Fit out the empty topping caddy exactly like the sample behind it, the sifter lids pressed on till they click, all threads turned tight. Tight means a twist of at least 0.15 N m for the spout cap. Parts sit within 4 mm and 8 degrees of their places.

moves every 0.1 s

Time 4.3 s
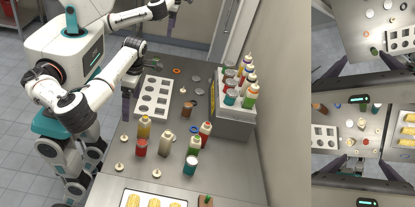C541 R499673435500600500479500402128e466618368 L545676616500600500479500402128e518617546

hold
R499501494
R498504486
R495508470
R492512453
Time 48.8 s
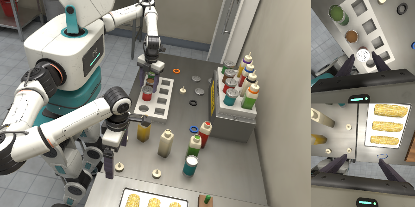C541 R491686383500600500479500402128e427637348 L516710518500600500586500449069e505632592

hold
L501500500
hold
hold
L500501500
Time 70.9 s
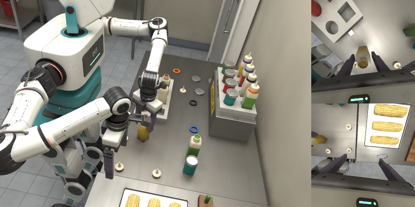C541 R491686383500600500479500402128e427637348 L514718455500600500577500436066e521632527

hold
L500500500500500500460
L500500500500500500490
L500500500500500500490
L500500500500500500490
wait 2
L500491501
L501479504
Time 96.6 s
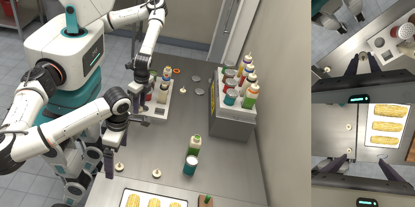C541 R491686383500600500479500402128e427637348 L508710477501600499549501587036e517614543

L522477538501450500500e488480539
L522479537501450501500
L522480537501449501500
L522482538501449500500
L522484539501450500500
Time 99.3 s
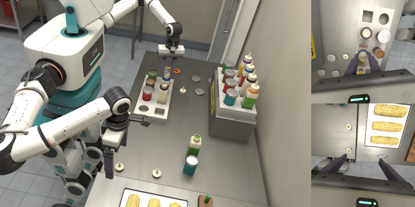C541 R491686383500600500479500402128e427637348 L540701535500600500401500487036e497621596

hold
hold
L500503500500515500500
L500503500499531500500
L500503500499543500500
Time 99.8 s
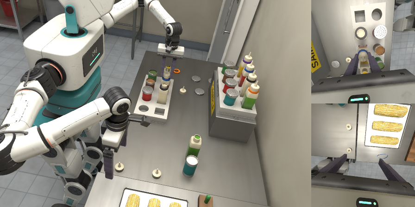C541 R491686383500600500479500402128e427637348 L540701535500600500400500510036e498622596

L500503500500551500500
L501503500500554500500e501503500
L501502500500554500500
L501502500500554500500
L500502500500555500500e500502501
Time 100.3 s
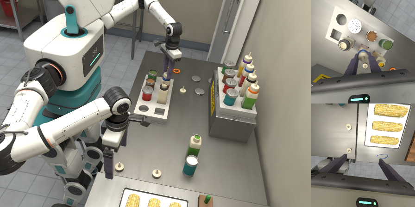C541 R491686383500600500479500402128e427637348 L540701535500600500463500593036e498624597

L500501500500555500500
L500501500500555500500
L501501500500554500500
L501501500500554500500e501502500
L501501499500554500500
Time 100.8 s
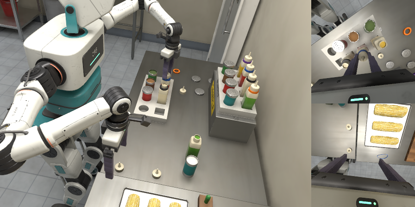C541 R491686383500600500479500402128e427637348 L540701535500600501561500579036e498626597

L501500499500554500500
L500500499500554500500
L500501500499554500500e499502501
L500501500499554500500
L500501499500554500500
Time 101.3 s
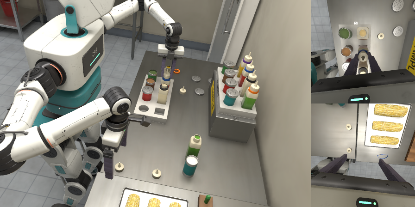C541 R491686383500600500479500402128e427637348 L540701535500600501599500489036e498627597

L500500499500554500500
L500501499499554500500e500501500
L500501499499554500500
L500501499500554500500
L500501499500554500500
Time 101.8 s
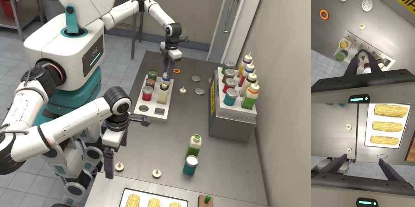C541 R491686383500600500479500402128e427637348 L540701535501600501542500409036e499629598

L500501499499554500500e499502501
L500501499499554500500
L500501499500553500500
L500500499500546500500
L500500500499536500500
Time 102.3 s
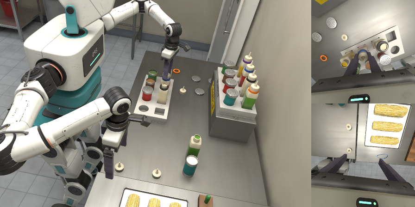C541 R491686383500600500479500402128e427637348 L540701535501600500452501413036e499630598

L500500500499521500500
hold
L500500499
hold
L500500499500500500511
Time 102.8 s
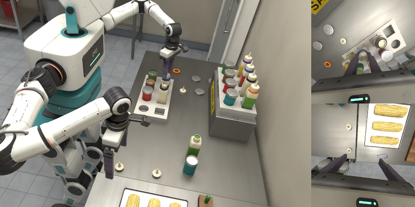C541 R491686383500600500479500402128e427637348 L540702535500600500441500419036e499631598

hold
hold
hold
hold
hold
L500500501499485500500e498496501
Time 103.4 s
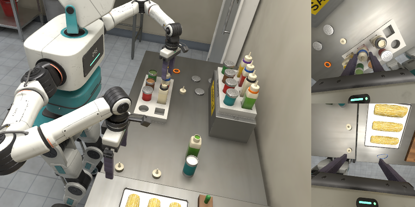C541 R491686383500600500479500402128e427637348 L540701535501600500441500419047e499631598

L499500501499470500500
L499500501500458500500
L500500501500451501500
L501500500500448501500e500496499
L500500500500447500500
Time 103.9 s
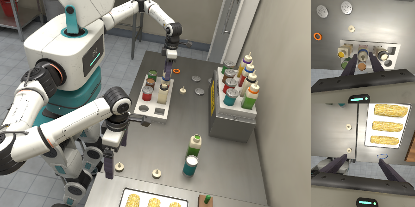C541 R491686383500600500479500402128e427637348 L540702535500600500517500401047e498629598

L500500500500447500500
L500500500500447500500
L500500500500447500500e500496499
L500500500500447500500
L500500500500447500500
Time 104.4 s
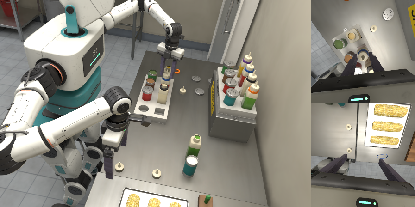C541 R491686383500600500479500402128e427637348 L540701535500600500592500462047e498628598

L500500500500447500500e499496500
L500500500500447500500
L500500500500447500500
L500500500500447500500
L500500500500447499500e499494499
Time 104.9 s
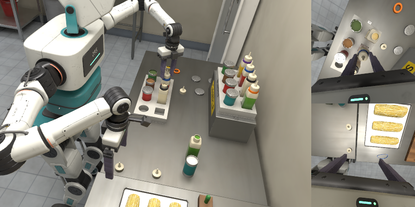C541 R491686383500600500479500402128e427637348 L540702535500600500581500558047e499627597

L500500500500447499500
L500499500500448500500
L500500501500455500500
L500500500500464500460
L500500500500478500460
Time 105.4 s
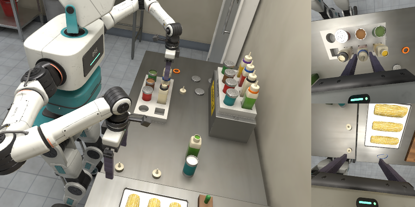C541 R491686383500600500479500402128e427637348 L540701535500600501507500600047e498626597

L500500500500490500460
L500500500500497500464
hold
L500500500500500500500
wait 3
L500501500500515500500e499497500
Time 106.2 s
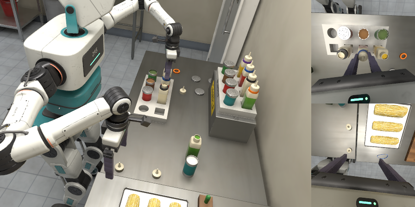C541 R491686383500600500479500402128e427637348 L540701535500600500500500600036e498626597

L500501500499531500500
L500501500499542500500
L500501500500549500500
L500501499500553500500
L501501499500554500500e501500499
